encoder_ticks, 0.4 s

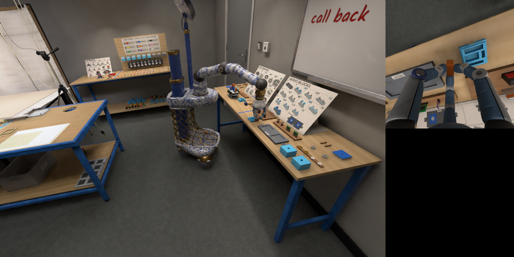R joints 40 66 2 43 -1 71 -102, 557 -406 774, 1 0 -100, 46 89 1, 14, tips 0 -14 147, 13 8 147, -14 8 146. Torso joints 429. Base. Camera 366 -1544 1392, -23 82 -53, 97 21 -9
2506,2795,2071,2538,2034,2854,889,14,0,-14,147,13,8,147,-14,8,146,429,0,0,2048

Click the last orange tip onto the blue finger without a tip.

2466,2579,2081,2851,2028,2758,920,0,0,-3,142,1,-2,139,-2,2,140,429,0,0,2048
